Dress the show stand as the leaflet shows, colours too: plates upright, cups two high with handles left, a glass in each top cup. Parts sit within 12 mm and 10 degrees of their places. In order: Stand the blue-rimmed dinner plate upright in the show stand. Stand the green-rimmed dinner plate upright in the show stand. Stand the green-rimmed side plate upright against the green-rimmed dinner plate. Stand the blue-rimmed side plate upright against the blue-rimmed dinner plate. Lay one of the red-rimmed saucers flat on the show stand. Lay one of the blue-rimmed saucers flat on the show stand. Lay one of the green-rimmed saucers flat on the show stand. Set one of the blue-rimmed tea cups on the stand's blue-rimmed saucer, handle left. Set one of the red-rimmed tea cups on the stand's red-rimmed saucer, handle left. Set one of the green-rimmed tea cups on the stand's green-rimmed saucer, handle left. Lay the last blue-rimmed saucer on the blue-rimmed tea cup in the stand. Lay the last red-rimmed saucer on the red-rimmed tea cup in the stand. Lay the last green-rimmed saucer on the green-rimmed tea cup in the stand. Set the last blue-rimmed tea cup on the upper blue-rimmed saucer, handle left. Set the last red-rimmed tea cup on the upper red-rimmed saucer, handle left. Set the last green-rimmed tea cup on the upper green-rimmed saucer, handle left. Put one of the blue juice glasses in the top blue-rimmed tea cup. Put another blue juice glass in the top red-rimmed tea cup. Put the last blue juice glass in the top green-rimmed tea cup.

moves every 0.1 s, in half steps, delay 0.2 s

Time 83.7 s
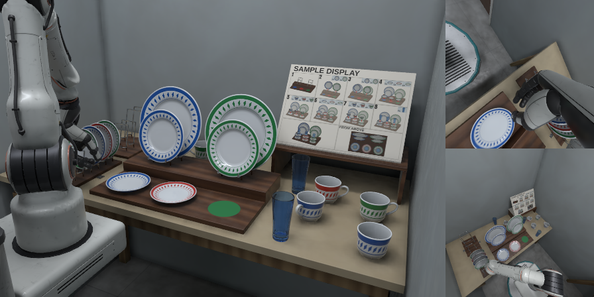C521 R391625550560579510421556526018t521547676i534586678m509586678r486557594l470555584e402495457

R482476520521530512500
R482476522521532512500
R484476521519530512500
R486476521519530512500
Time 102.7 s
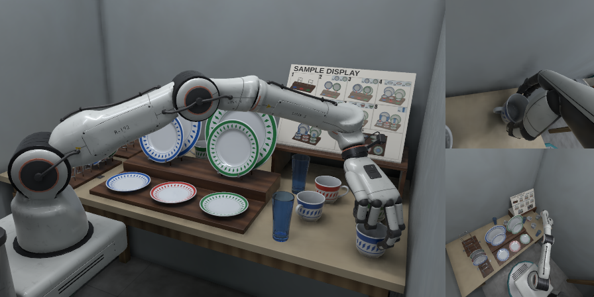C521 R598639466500600499535499406072t522517677i534610678m509610678r486557588l470556579e485550465

hold
Ri499493499r499501496l500501497
hold
R496494498r499501497l500501497
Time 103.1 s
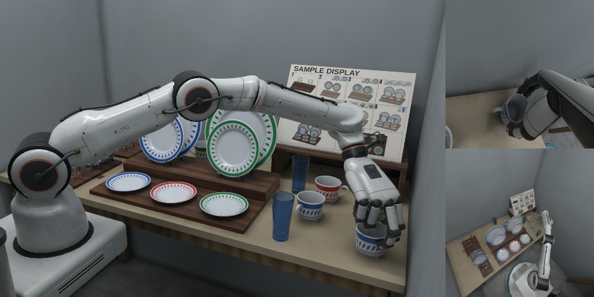C521 R598638466500600499535499406072t521516677i534609678m509610678r486558583l470558576e485550465

hold
Rr500502499l500501499
hold
hold
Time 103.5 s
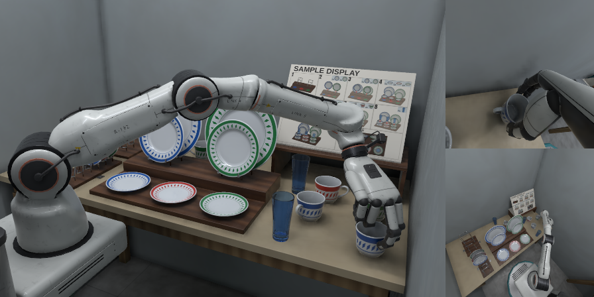C521 R598638466500600500535499406072t521516677i534609678m509610678r486560580l469559572e485549465

R498494500r500502499
R496486502500498500500
R489470507502494500500
R479452514502490500500
R463432527500482500500
R448422539500476500500
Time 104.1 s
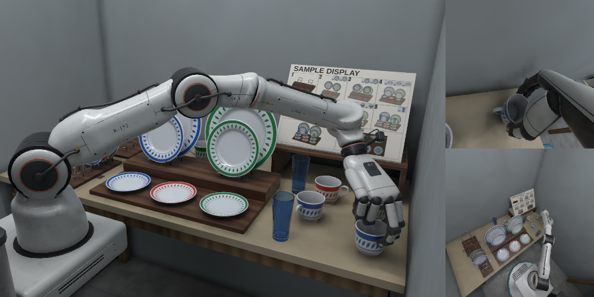C521 R597636467500600500537500407072t521516677i534609678m509610678r486561579l469559572e484547465

R437420548500476500500
R431428552500476502500
R424434555500476502500
R420438555500476502500
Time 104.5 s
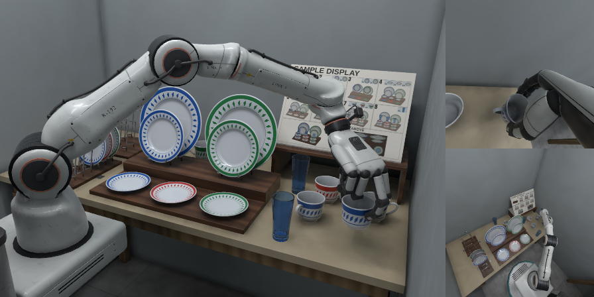C521 R587621475500600500551500414072t522516677i534609678m509610678r486561579l469559572e472528465

R416446554500476502500
R412454554500474502500
R406462555500474502500
R402468553500474502500
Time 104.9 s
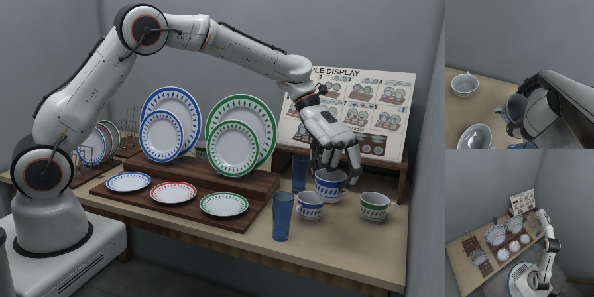C521 R571608487500600500566500425072t522516677i534609678m509610678r486561579l469559572e456513464

R401478551500474502500
R399486550502474502500
R401496549502474502500
R399502548502474502500
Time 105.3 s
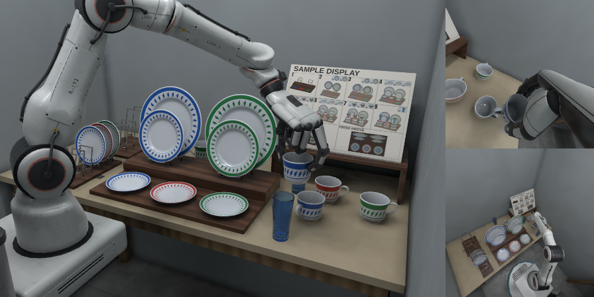C521 R550601498501600499580499440072t522516677i534609678m509610678r486561579l469559572e438502461

R397510546502474502500
R397512544500474502500
R397516544500474504500
R397518544502472504500
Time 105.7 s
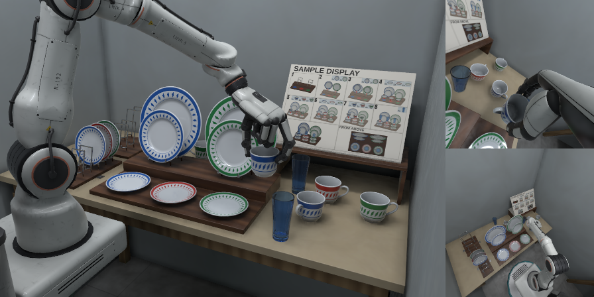C521 R528602509501600499590499457072t522516677i534609678m509610678r486561579l469559572e424497456

R397518542502472502500
R397518542502474502500
R397518542502474504500t502517499m499491498
R395518542502474504500
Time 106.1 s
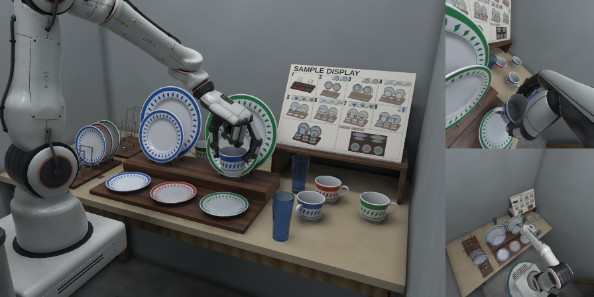C521 R506606518501600499597499476072t522516677i534609678m509610678r486561579l469559572e413494450

R397518542502472504500
R397520542502472504500
R397520542502472504500
R397520542502472504500t500516498
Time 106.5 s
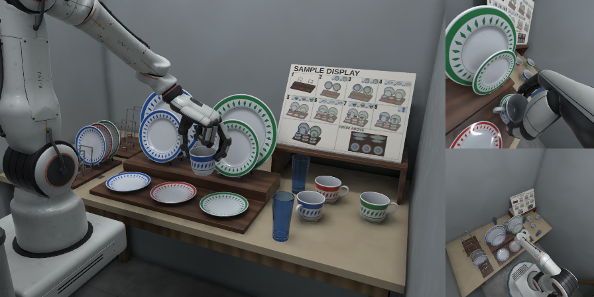C521 R484610527501600500600499496072t523517677i534609678m509609678r486561579l469559572e408494444

R398520540500472504500
R398520540500472504500
R398520540502472504500
R398522540502470504500
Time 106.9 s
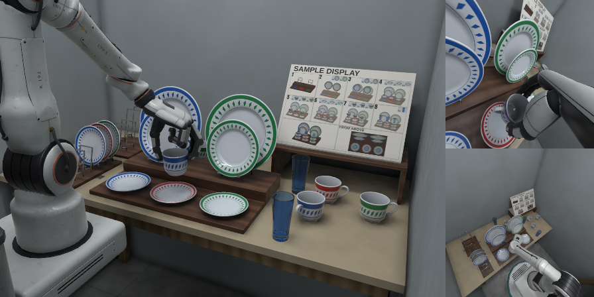C521 R461615536501600499599499517072t522517677i534609678m509609678r486561579l469559572e406494441

R398524540502470504500
R398524540502468504500
R408522537502468504500
R421520530500470504500
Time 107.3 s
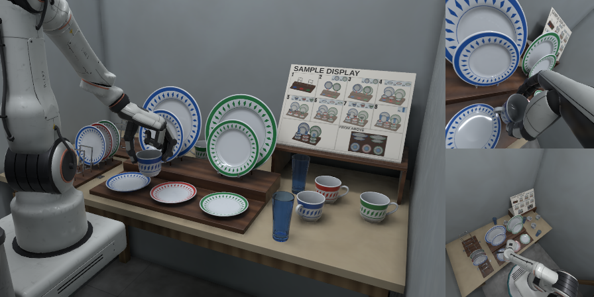C521 R439619544501600500593499538072t522517676i534609678m509609678r486561579l469559572e406494443

R444516523500478504500
R469510513502486502500
R487502507
hold
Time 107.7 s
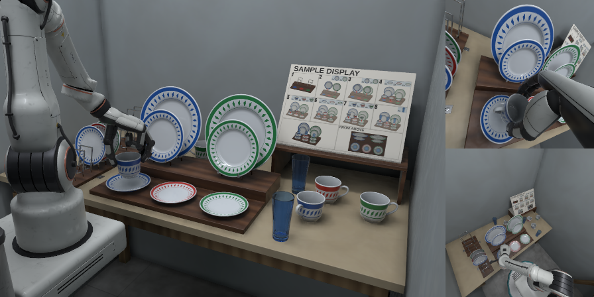C521 R422624550501600499583500556072t522516676i534609678m509609678r486561579l469559572e405494448

hold
R500498500500500502500t499516499m500491497
R500498500
hold
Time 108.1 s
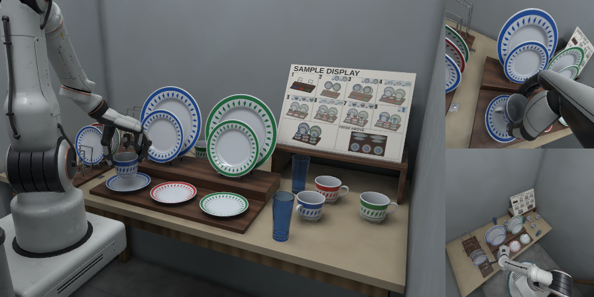C521 R420625551500600500581500558072t522516676i534609678m509609678r486561579l469559572e405494448

hold
hold
R502500500
R504500500
hold
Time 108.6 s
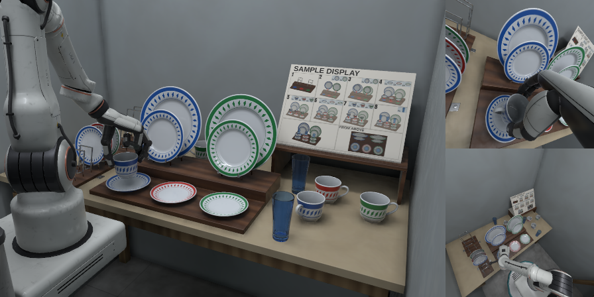C521 R420625551500600500581500558072t521516676i534609678m509609677r486561579l469559572e405494448

R502498498
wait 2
R502510496
R502520496
R502528496
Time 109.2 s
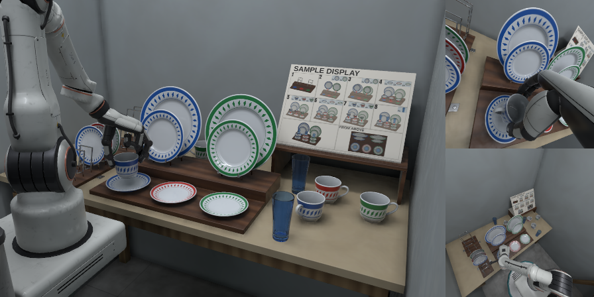C521 R420625551500600500581500558072t521516676i534609678m509609677r486561579l469559572e405494448

R502530496t501513500i500495500m500494499
R502522496t500504500i500498500m500498500
R502510498t500499500i500501500m500501500
R500502500t500499500i500501500m500501500
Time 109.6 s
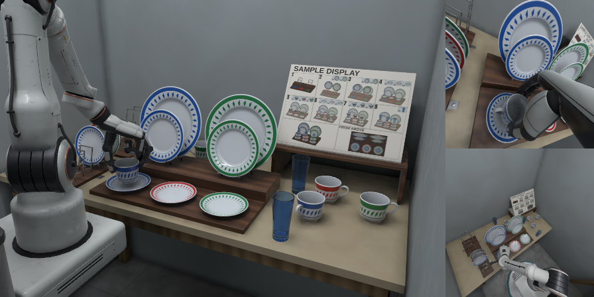C521 R421631551500600500581501558072t521516677i534609678m509609677r486561579l469559572e405494453

Rt500499500i500502500m500502500
Rt500498500i500502500m500502500
Rt500495500i500507500m500507500r500499502l500499502
Rt500491500i500513500m500513500r500500505l500500504
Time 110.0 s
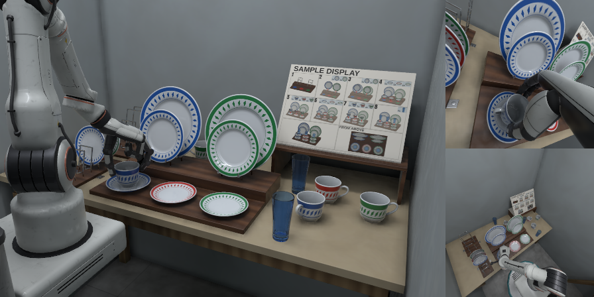C521 R421632551500600500581500558076t521514677i534610678m509611678r486561579l469559572e405495454

Rt500494500i500512500m500512500r500497508l501497507
Rt500498500r500498504l501499504
R500498498i500503500r500496506l501498506
R500492498r500498507l501498504
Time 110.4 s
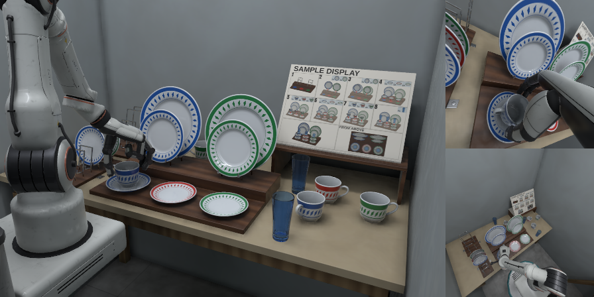C521 R421632551500600500581500558096t521506677i534623678m509623678r486560585l469558577e405495454

R502484498l501498504
R502470498502500502500l501500502
R502456498l500500502
R506444501500502500500
